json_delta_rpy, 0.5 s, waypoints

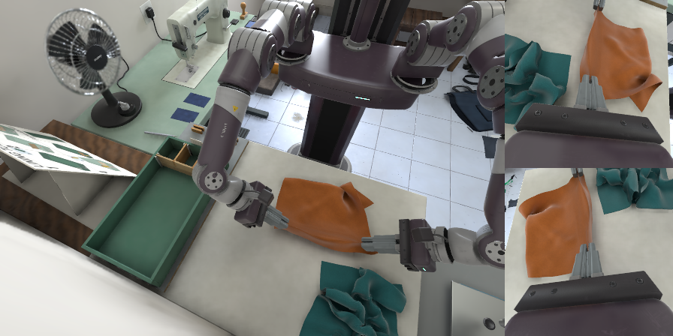R 591 -28 63, -9 72 -69, 99 12 0, 3. L 563 179 62, 9 -74 -67, -99 -13 0, 3. Base. Camera 814 15 657, -49 -25 -84, -39 92 -4

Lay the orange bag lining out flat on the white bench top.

{"right": {"position": {"x": -31.1, "y": -58.5, "z": 171.1}, "rotation": {"roll": 5.7, "pitch": 0.7, "yaw": -9.1}, "grip": 0.06}, "left": {"position": {"x": -1.6, "y": -49.6, "z": 168.5}, "rotation": {"roll": -4.3, "pitch": -0.4, "yaw": -1.5}, "grip": 0.06}, "base": {"forward": -0.1, "left": 0.0, "turn_left": 0.0}}
